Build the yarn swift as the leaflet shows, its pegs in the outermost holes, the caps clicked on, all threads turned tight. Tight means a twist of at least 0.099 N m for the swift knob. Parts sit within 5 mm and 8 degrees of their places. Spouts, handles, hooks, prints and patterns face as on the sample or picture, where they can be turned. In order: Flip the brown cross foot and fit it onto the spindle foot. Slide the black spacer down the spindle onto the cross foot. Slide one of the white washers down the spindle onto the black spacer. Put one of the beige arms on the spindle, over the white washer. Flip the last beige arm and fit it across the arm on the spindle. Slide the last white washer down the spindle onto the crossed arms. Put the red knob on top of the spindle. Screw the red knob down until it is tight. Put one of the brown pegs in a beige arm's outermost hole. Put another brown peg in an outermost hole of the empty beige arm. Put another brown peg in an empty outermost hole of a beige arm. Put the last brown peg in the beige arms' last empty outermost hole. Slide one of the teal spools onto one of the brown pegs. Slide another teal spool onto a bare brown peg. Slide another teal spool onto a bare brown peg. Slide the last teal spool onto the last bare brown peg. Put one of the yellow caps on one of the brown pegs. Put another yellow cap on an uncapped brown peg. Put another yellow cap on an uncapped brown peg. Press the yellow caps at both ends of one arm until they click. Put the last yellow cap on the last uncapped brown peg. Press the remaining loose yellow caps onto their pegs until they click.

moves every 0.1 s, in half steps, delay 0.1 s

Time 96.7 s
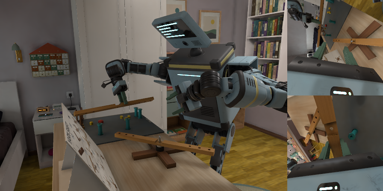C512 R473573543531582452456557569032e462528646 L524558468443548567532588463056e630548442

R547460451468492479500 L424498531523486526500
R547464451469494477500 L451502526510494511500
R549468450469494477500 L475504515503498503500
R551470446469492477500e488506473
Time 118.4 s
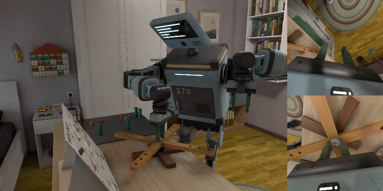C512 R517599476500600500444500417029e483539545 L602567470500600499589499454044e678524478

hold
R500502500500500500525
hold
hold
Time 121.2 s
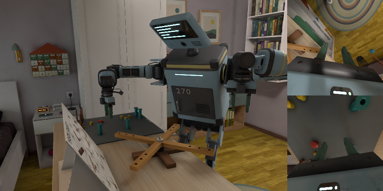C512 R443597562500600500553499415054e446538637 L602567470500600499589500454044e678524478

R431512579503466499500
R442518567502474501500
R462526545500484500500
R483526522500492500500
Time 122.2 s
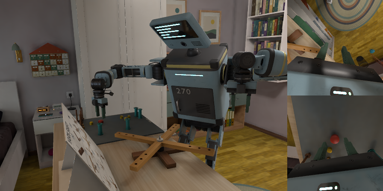C512 R428603579500600500571500430054e451538652 L602567470500600499589499454044e678524478

R496542499
R497544501
R497534501
R500518500
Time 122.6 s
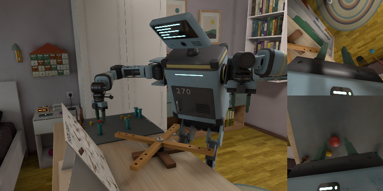C512 R428610579500600500572500430054e451539651 L602567470500600499589499454044e678524478

hold
R500500500
hold
R500500500500500500471
hold
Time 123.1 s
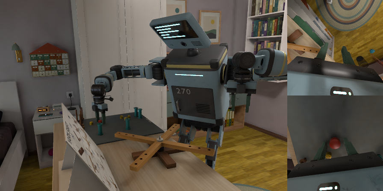C512 R428612579500600500572500430054e451540650 L602567470500600499589499454044e678524478

hold
hold
R502496497
R513482485500496500500
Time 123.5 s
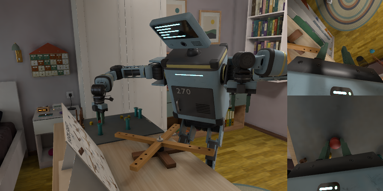C512 R428612579500600500572500430032e451540650 L602567470500600499589499454044e678524478

R525468466499494502500e491490484
R545468441499490502490
R561474421500486500500
R570482415501484498500
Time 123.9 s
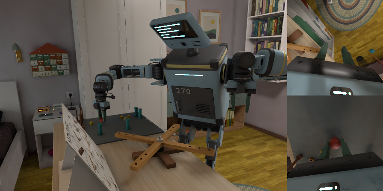C512 R433607572499600499575500434032e449538646 L602567470500600499589499454044e678524478

R568482415500484500500
R569482414500484500500
R568482415500484500500e487492413
R569482414500484500500e491488407
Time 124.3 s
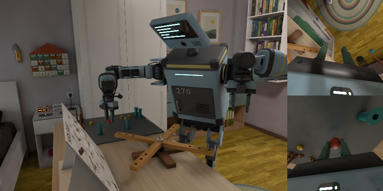C512 R448603554500600500582501443032e445539630 L602567470500600499589499454044e678524478

R570480412500484500500e497490406
R570482415500484500500e503494403
R568482415498484499500e511492403
R568484415498484499500
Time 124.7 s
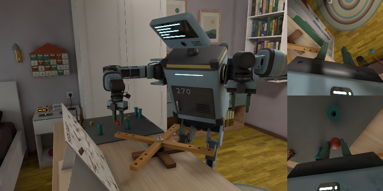C512 R464599535499600500589501453032e444537609 L602567470500600499589499454044e678524478

R569482414499484502500
R570482412500484500500
R569482414500484500500
R568482415500484500500
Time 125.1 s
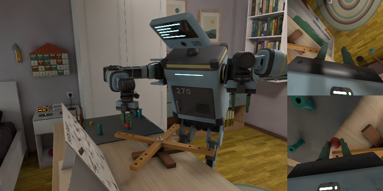C512 R479595516500600501593500464032e449535587 L602567470500600499589499454044e678524478

R570482415499484502500e551486411
R569480414497486501500
R570480412498484499500
R569482414500484500500
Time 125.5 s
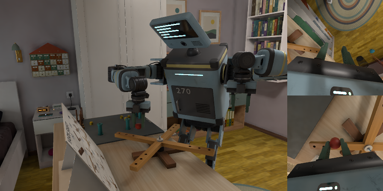C512 R494591498499600500597501476032e460533567 L602567470500600499589499454044e678523478

R570482415499484502500
R570484415499484502500
R564490420500486500500
R549506439498490499500
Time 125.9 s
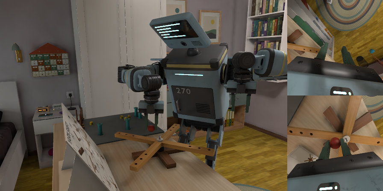C512 R509588479499600501599501488032e478532549 L602567470500600499589499454044e678523478

R529520461497494501500
R510516482
hold
R499500502
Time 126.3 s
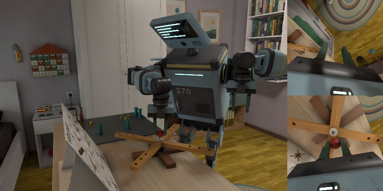C512 R517590470499600500600501493032e490534542 L602567470500600499589499454044e678523478

hold
hold
hold
R500502517
R501504534
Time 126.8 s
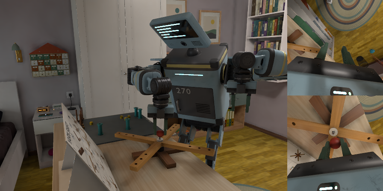C512 R517590470499600500600501493032e489534542 L602567470500600499589499454044e678523478

R501504534
R501502523
R500504510
R499506502
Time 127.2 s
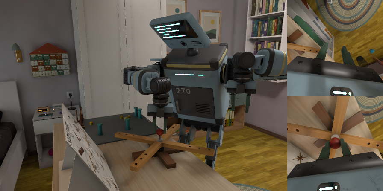C512 R517591476499600500600501493032e483534545 L602567470500600499589499454044e678523478

R499510497
R499510497
R500510500
R500510500
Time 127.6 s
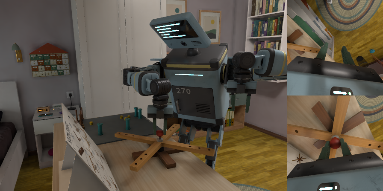C512 R517592476499600500600501492032e483535545 L602567470500600499589499454044e678523478

R500508500
hold
hold
hold
R500506500
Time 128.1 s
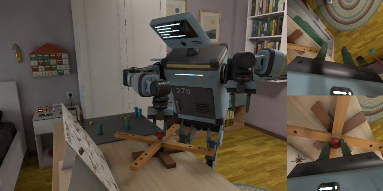C512 R517594476499600500600501492032e483536545 L602567470500600499589499454044e678523478

R500512500500506500500
R500510500500546500500
R499510502499588502500
R499508502498608503500
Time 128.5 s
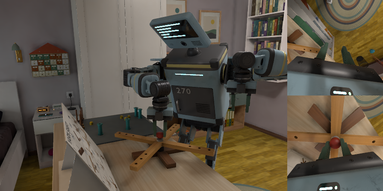C512 R517595476500600500596500471032e483536545 L602567470500600499589499454044e678523478

R499508502498614503500e500496500
R499508502498614503500e501494498
R499508502499612502500
R500508500499614502500
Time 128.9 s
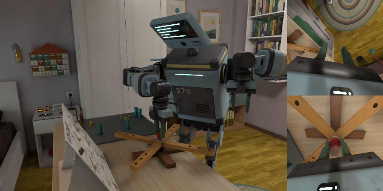C512 R517595476500600500543500410032e483535545 L602567470500600499589499454044e678524478

R500508500499614502500
R502508501498614503500
R502506501496614502500
R500506500496612502500
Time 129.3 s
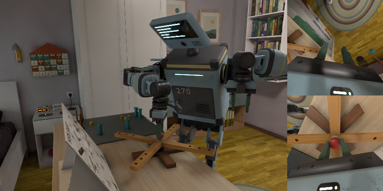C512 R517595476500600500462500408032e483535545 L602567470500600499589499454044e678524478

R500506500497612501500
R500506500496614502500
R498506499496614502500
R497506501496614502500e498494499
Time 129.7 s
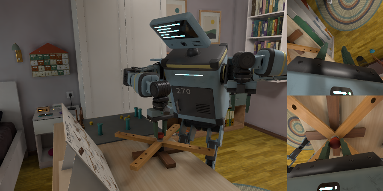C512 R517595476500600500406500466032e483535545 L602567470500600499589499454044e678524478

R497506501498614503500
R497506501498614503500
R497506501498614503500
R497506501499614504500
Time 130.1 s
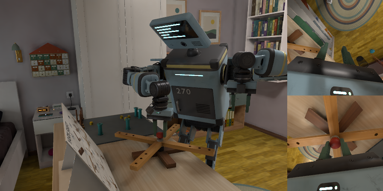C512 R517595476501600499412502547032e483535546 L602567470500600499589499454044e678524478

R497506501499614504500
R497504501501614506500
R497504501502614504500
R499504502501614503500e508490496
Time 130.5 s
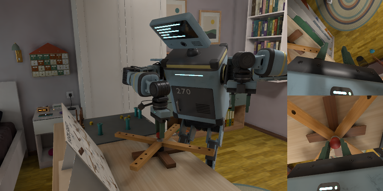C512 R517595476500600498475502597032e482534546 L602567470500600499589499454044e678524478

R501504503501604503500
R501504503502566501500
R499504502502524501500
hold
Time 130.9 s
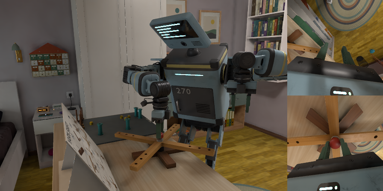C512 R517595476500600499535501594032e483533545 L602567470500600499589499454044e678524478

hold
R500500500500500500500
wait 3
R500500500500500500514
hold
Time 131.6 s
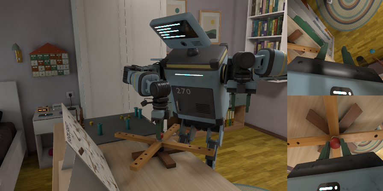C512 R517595476500600500536500593032e483533545 L602567470500600499589499454044e678524478

hold
hold
R500500500500496500500
R500502500502464501500
R502502501503424499500
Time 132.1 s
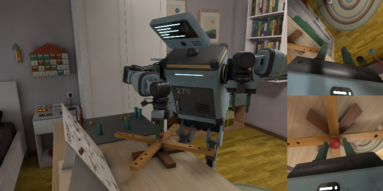C512 R517595476500600500535500594046e483533545 L602567470500600499589499454044e678524478

R502502501503402499500
R499502502503398499500
R500502500503396499500
R500500500503396499500
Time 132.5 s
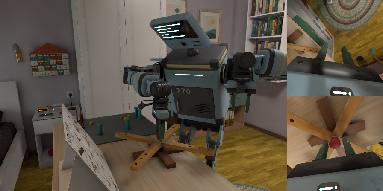C512 R517595476499600500471500596046e483534545 L602567470500600499589499454044e678524478

R500500500503396499500
R500500500503396499500
R500500500503396499500
R500500500503396499500
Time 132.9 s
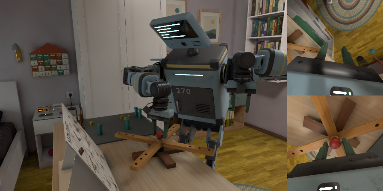C512 R517595476499600500413499549046e483534545 L602567470500600499589499454044e678524478

R500500500504396498500
R500500500504396498500
R500500500503398499500
R500500500501396498500
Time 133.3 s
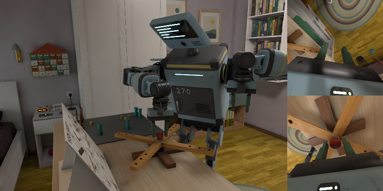C512 R517595476500600500403500474046e483535545 L602567470500600499589499454044e678524478

R500500500501398498500
R500502500503398499500
R500500500503396499500
R501500498503396499500
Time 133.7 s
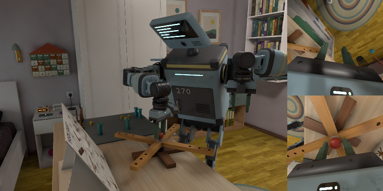C512 R517595476499600500449500414046e483536545 L602567470500600499589499454044e678524478

R500500500503396499500
R500500500503398499500
R500500500503398499500
R500500500503398499500
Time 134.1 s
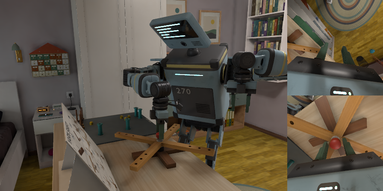C512 R517595476499600500524500403046e483536545 L602567470500600499589499454044e678524478

R500500500503396499500
R500500500503396499500
R500500500503396499500
R500500500503400499500
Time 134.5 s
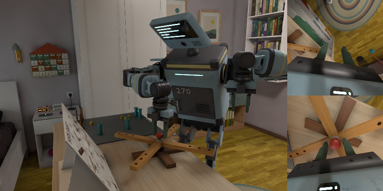C512 R517595476499600500584500446046e483537546 L602567470500600499589499454044e678524478

R500500500503432499500
R500500500502472501500
hold
R500500500500500500500
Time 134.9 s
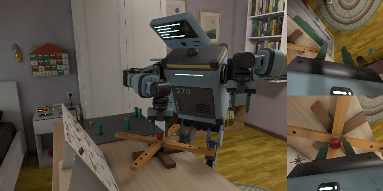C512 R517595476499600500600501494046e483537545 L602567470500600499589499454044e678524478

hold
R500500500500500500479
hold
R500500500
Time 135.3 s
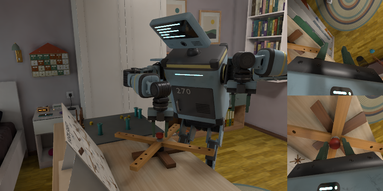C512 R517595476499600500600501494037e483537545 L602567470500600499589499454044e678524478

hold
R500500500500504500500
R500500500500538500500
R500500500497582501490
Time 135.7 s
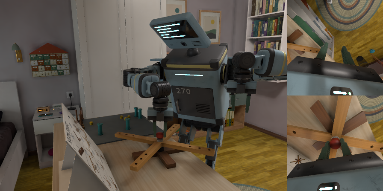C512 R517595476499600500599501490033e483537545 L602567470500600499589499454044e678524478

R500500500497606501500e500492500
R500500500496610502500
R500500500496612502500
R500500500496612502500
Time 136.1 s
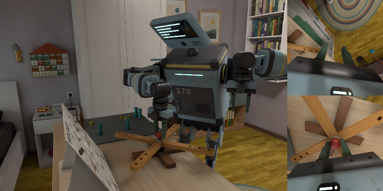C512 R517595476500600501564501423033e483536545 L602567470500600499589499454044e678524478

R499500502496612502500
R499500502496612502500
R498500499496614502500
R498502499496612502500
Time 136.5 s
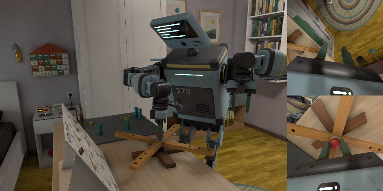C512 R517595476500600501486501401033e483536545 L602567470500600499589499454044e678524478

R498502499495612504500
R498502499495610504500
R498502499495612504500
R498502499495614504500e500492500
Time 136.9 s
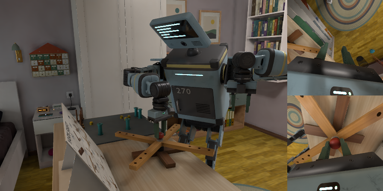C512 R517595476501600501418501443033e483536545 L602567470500600499589499454044e678524478

R497502501497612505500
R497502501498612503500
R496502499499612504500
R497502501499612504500
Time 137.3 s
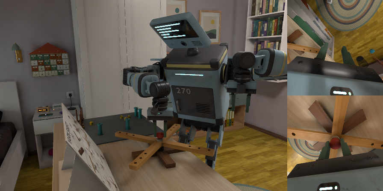C512 R517595476501600499403501523033e483535546 L602567470500600499589499454044e678523478

R498502499499612504500
R500502500499612504500
R499502502501612503500e506490495
R499502502501614503500
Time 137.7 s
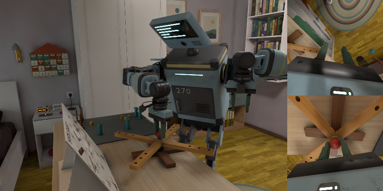C512 R517595476501600498452502588033e483535546 L602567470500600499589499454044e678523478

R500502500502612504500
R500502500502612504500
R502502501502612501500
R502500501499608502500
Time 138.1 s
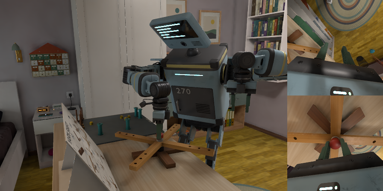C512 R517595476499600500532501595033e483533546 L602567470500600499589499454044e678524478

R502500501499576502500
R500500500500530500500
hold
R500500500500500500500
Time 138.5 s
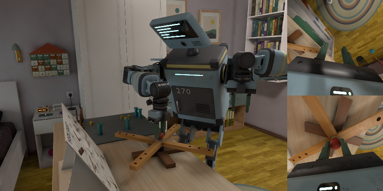C512 R517595476500600500570500572033e483533545 L602567470500600499589499454044e678524478

hold
R501500498500500500513
hold
hold
R502500501
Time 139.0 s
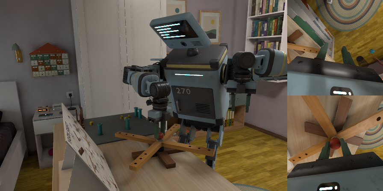C512 R517595476500600500570500571033e483533545 L602567470500600499589499454044e678524478

hold
hold
R498500499500498500500
R498500499502462501500
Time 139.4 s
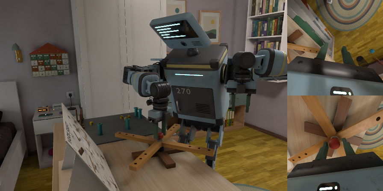C512 R517595476500600500570500572046e483533545 L602567470500600499589499454044e678524478

R500500500503418499500
R502500501503394499500
R500502500503390499500
R500502500503388499500
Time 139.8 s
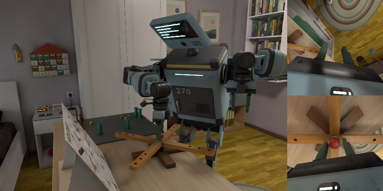C512 R517595476499600500517500599046e484534545 L602567470500600499589499454044e678524478

R500500500503388499500
R500500500503390499500
R500500500504388498500
R500500500504388498500
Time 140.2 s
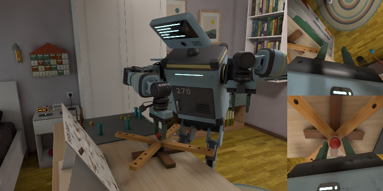C512 R517596476499600500439499579046e483534545 L602567470500600499589499454044e678524478

R500500500501388498500
R500500500501388498500
R498500499503388499500
R500500500503388499500
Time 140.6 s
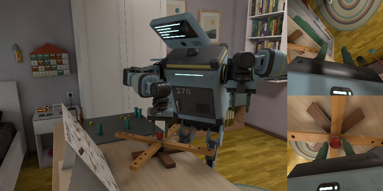C512 R517595476500600500400500508046e483535546 L602567470500600499589499454044e678524478

R500500500503388499500
R500500500503388499500
R500500500503388499500
R502500501504388498500
